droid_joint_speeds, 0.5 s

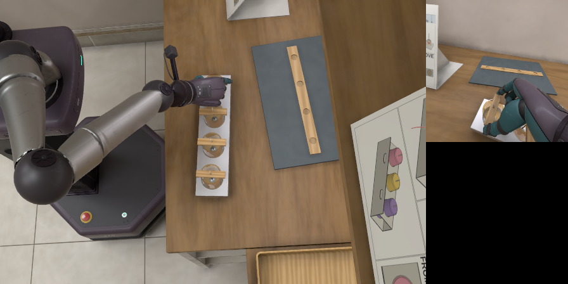R joints 64 70 61 125 31 -21 -58, 494 48 890, 4 52 -85, 100 -9 0, 50, tips 15 3 126, 15 91 128, 7 45 63, -10 43 56, -22 42 51. Torso joints 727. Base. Camera 557 -516 2010, -6 33 -94, 100 -5 -8

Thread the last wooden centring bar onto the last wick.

[0.12, -0.33, 0.36, 0.33, 0.36, -0.47, 0.30, 0.40, 0.000, -0.021, -0.003, 0.000, 0.013, -0.002, 0.000, -0.001, 0.004, 0.000, -0.002, 0.002, 0.000, 0.000, 0.000, 0.000, 0.000, 0.000, 0.000]
